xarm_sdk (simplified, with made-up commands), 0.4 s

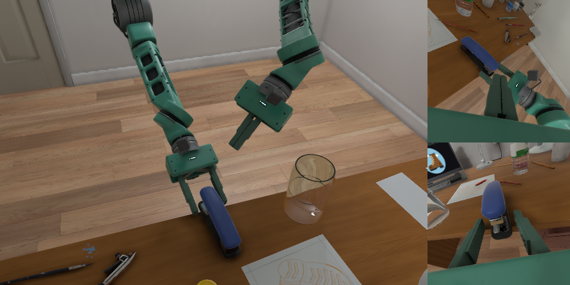R 532 -177 728, 94 11 -32, 12 -99 -1, 57. L 492 -119 845, 33 -72 -61, -77 -58 27, 0. Base. Camera 971 -309 1313, -72 23 -66, 29 96 1
right.set_servo_cartesian([531.6, -176.8, 728.2, -179.0, -71.2, 5.8])
right.set_gripper_position(464)
left.set_servo_cartesian([491.6, -119.3, 845.4, 156.3, -47.8, -34.8])
left.set_gripper_position(0)
base.move(0.0, 0.0, 0.0)

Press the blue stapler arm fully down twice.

right.set_servo_cartesian([531.4, -177.6, 727.3, -179.2, -71.3, 5.8])
left.set_servo_cartesian([491.0, -117.5, 846.1, 156.1, -47.8, -34.8])
